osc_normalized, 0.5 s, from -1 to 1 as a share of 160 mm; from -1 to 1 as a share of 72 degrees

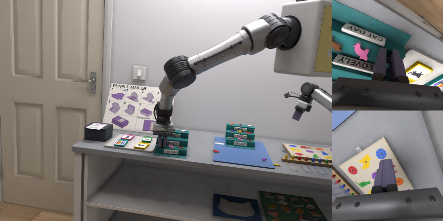R 307 -327 936, 23 15 -96, 53 -85 -1, 0. L 427 456 810, 3 -2 -100, 35 94 -1, 9. Base. Camera -807 1117 1250, 86 -47 -19, -46 -88 7

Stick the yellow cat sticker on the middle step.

[0.000, 0.000, 0.000, 0.000, 0.000, 0.000, 0.98, -0.253, -0.160, 0.240, 0.002, 0.001, 0.011, 0.12, 0.000, 0.000, 0.000]
